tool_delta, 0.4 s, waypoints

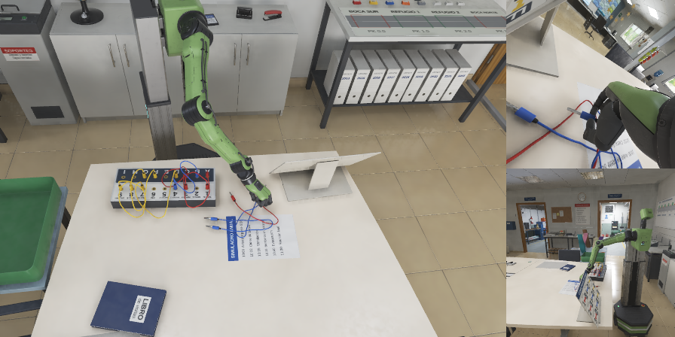R 140 1306 868, 0 99 -16, 88 -7 -47, 1, tips 18 36 106, 18 58 108, 6 45 63, -10 43 56. Base. Camera 1358, 6 77 63, 100 -8 0

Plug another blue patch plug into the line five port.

R429523468493454509499t503519489i504482489m500500500r500500501 B500500500
